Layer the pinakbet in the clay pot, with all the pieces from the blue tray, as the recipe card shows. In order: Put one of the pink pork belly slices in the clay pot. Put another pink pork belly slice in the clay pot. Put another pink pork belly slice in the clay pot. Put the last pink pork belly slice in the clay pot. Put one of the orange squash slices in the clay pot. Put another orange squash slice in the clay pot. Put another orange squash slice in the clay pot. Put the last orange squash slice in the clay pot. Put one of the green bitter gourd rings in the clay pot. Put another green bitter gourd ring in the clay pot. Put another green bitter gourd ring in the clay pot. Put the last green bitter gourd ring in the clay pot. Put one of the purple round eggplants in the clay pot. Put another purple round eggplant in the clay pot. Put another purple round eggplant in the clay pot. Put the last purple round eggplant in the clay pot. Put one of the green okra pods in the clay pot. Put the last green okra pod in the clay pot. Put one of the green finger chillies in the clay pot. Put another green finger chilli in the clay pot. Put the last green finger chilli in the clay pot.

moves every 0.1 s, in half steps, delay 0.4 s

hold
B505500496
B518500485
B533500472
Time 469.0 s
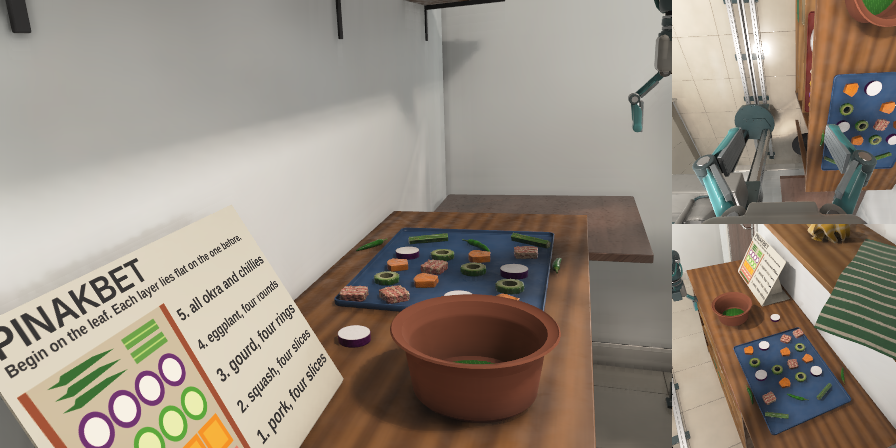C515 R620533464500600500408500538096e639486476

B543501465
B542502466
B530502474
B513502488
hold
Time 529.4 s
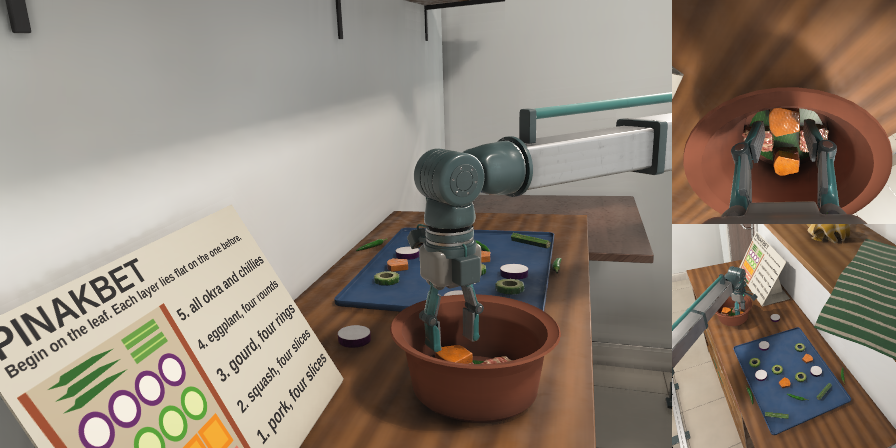C515 R532594441500600500592500539050e555537451

R490492635500518500500
R490504637500518500500
R489512639500518500500
R489518639500518500500
R490524637500520500500
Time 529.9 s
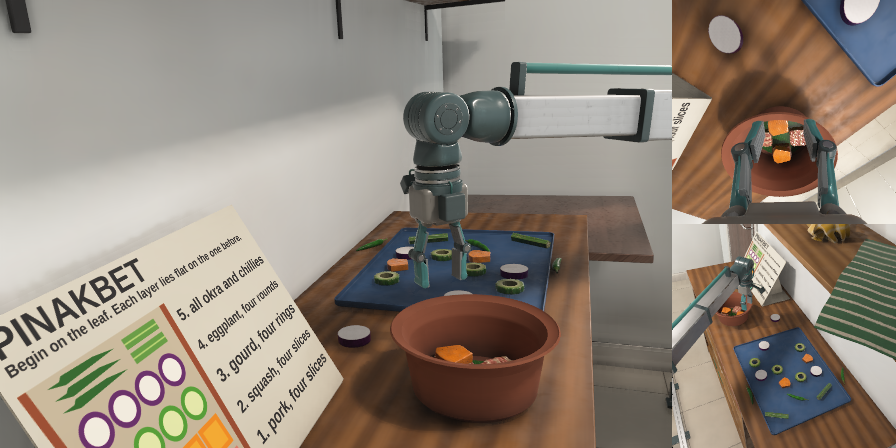C515 R531577458500600500594500534050e554523466

R490528635501520498500
R490530635501520498500
R490532635502518501500
R490532637502518501500
R490532635502518501500
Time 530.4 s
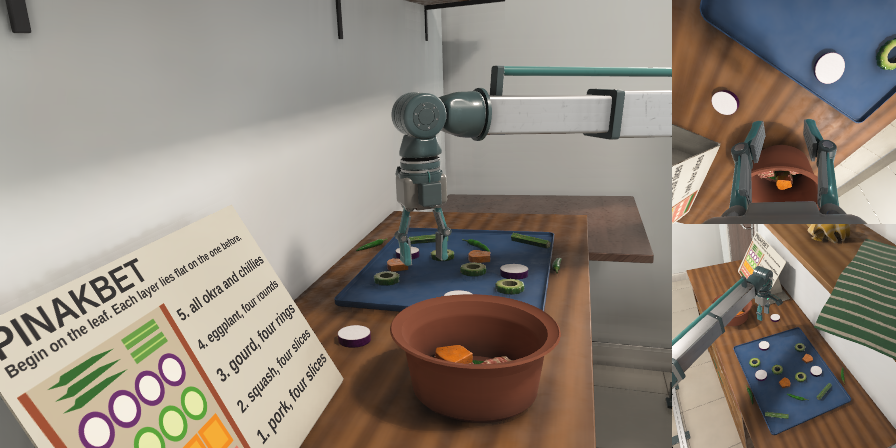C515 R529580486500600499598500521050e553525491

R490532635500518500500
R490532635500518500500
R490532635500518500500
R490532635500520500500
R490534635502520501500
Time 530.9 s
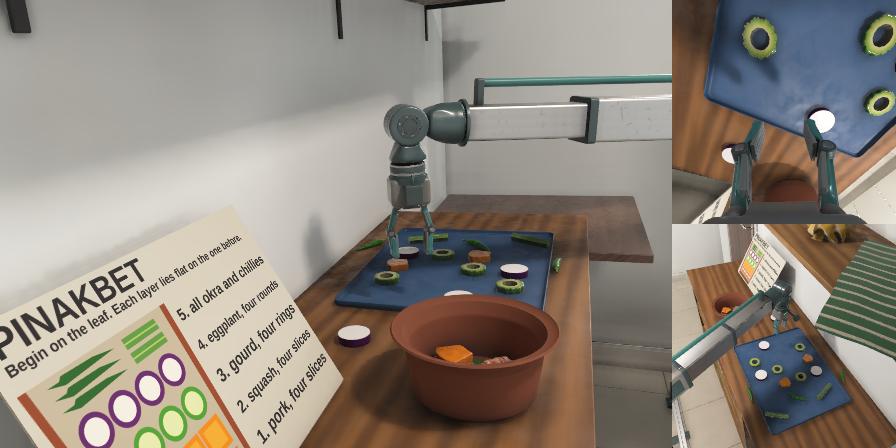C515 R527586514500600500600500508050e552531516

R491530624502518501500
R493524603502516501500
R495516572500512500500
R496510540
hold
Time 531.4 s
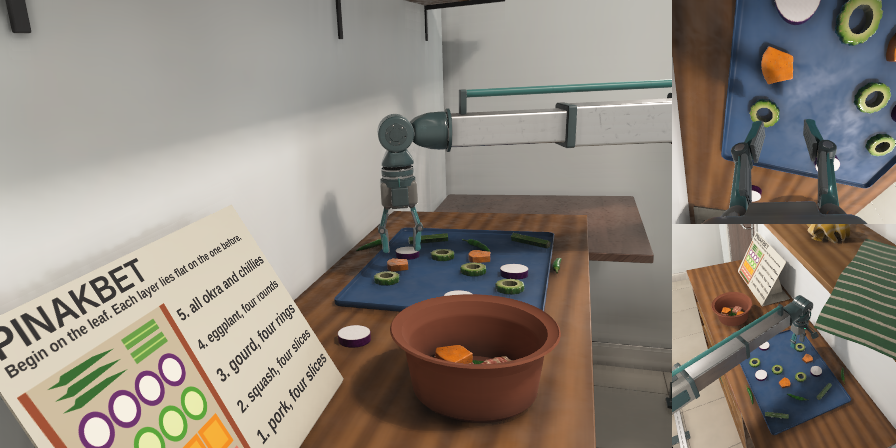C515 R525593541500600499600500495050e550537540

hold
hold
hold
R500504500500498500513
R499510502
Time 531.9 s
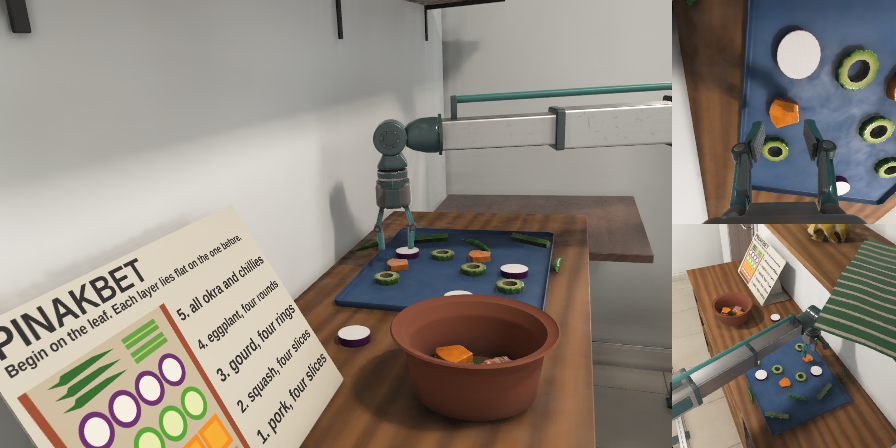C515 R524596556500600499599500487050e549540553

R501518503
R501526503500498500500
R499540502
R499550502
R500548500
R500538500
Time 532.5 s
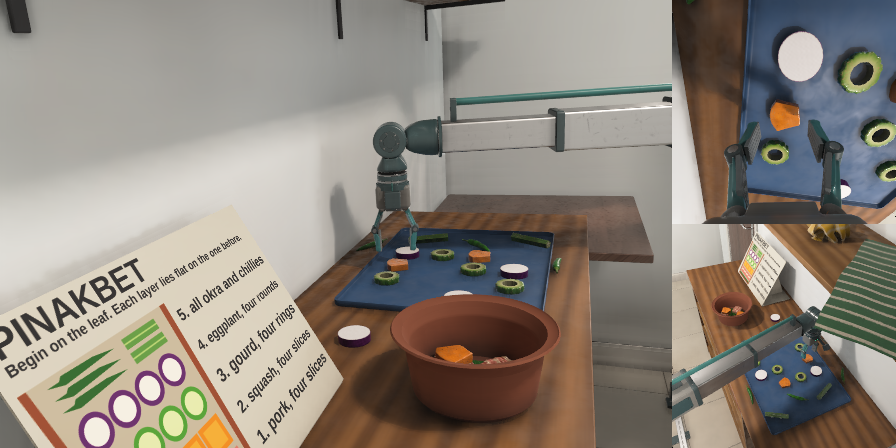C515 R524598556500600499599500488063e549541553

hold
R500510500
hold
hold
R500500500500500500478
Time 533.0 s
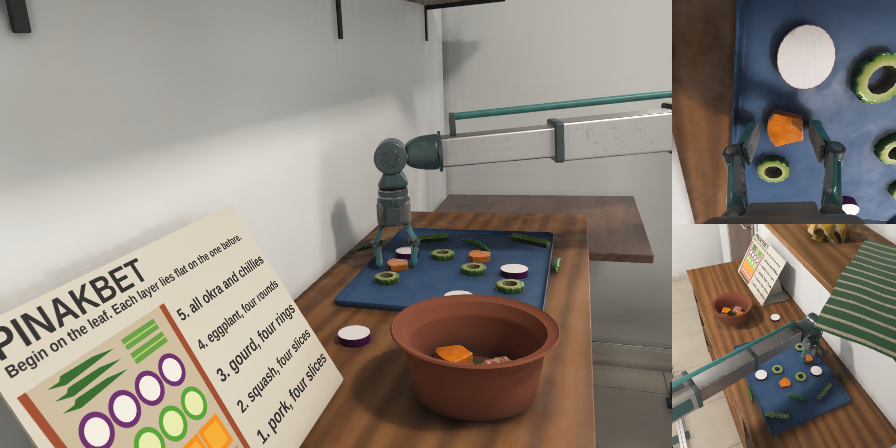C515 R524606556500600499599500488063e549548553

hold
hold
hold
hold
hold
R500498500
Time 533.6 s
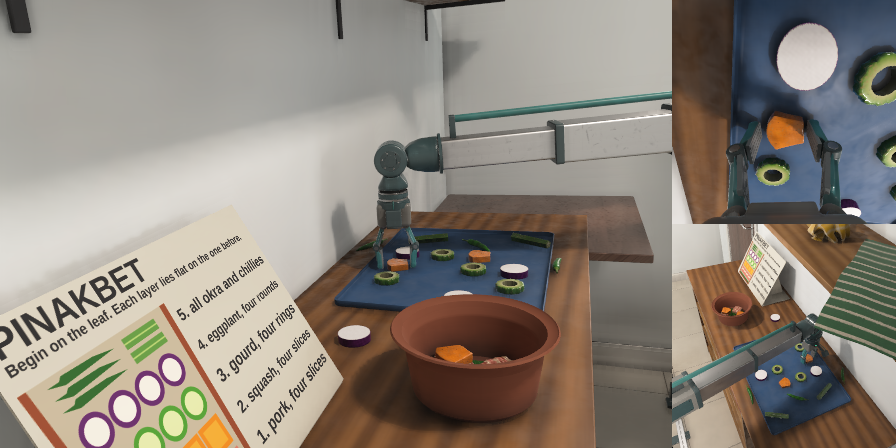C515 R524607556500600499599500488053e549550553

R500480500
R501458498500498500500
R500432485500486500500
R502418466500472500500
R502422440500460500500
R502434418501452498500
